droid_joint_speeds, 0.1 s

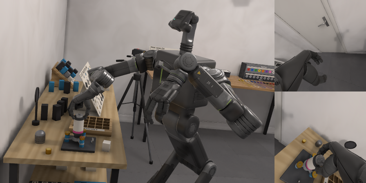R joints 63 33 -68 110 31 -106 89, 491 -152 153, 0 0 -100, 87 -49 0, 40, tips 10 18 124, 24 71 125, 8 75 126, -10 40 58, -21 40 53. L joints 63 60 -32 118 60 -103 48, 453 328 329, 0 -1 -100, -98 -18 0, 45, tips 15 -17 124, 24 -76 125, 6 -77 125, -10 -40 66, -21 -39 59. Torso joints 335. Base. Camera 1132 1022 690, -62 -74 -27, -78 60 14

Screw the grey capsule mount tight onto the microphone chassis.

[0.01, -0.02, -0.01, -0.02, 0.00, 0.00, 0.00, 0.75, 0.009, 0.004, 0.001, 0.000, 0.000, 0.000, 0.000, 0.000, 0.000, 0.000, 0.000, 0.000, 0.000, 0.000, 0.000, -0.01, 0.01, 0.00, -0.02, 0.00, 0.02, -0.02, 0.53, 0.000, 0.000, 0.000, 0.000, 0.000, 0.000, 0.000, 0.000, 0.000, 0.000, 0.000, 0.000, 0.000, 0.000, 0.000, 0.000, 0.000, 0.000, 0.00]
